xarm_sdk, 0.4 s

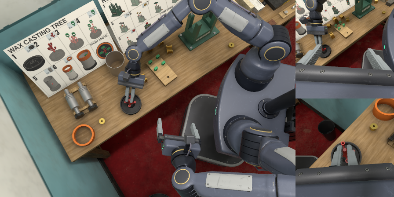R 568 112 893, -5 72 -69, 100 7 0, 11. L 348 208 1103, 25 -76 -60, -97 -16 -20, 110. Base. Camera 399 347 1873, 9 -25 -96, -96 -27 -2
right.set_servo_cartesian([568.0, 112.4, 892.7, 179.6, -46.2, 94.3])
right.set_gripper_position(85)
left.set_servo_cartesian([348.2, 208.2, 1102.7, -161.5, -50.5, -95.1])
left.set_gripper_position(850)
base.move(0.0, 0.0, 0.0)

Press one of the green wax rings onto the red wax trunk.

right.set_servo_cartesian([568.3, 111.9, 892.8, 179.5, -46.3, 94.3])
right.set_gripper_position(248)
left.set_servo_cartesian([348.2, 208.2, 1102.6, -161.4, -50.5, -95.1])
base.move(-0.1, 0.0, 0.0)
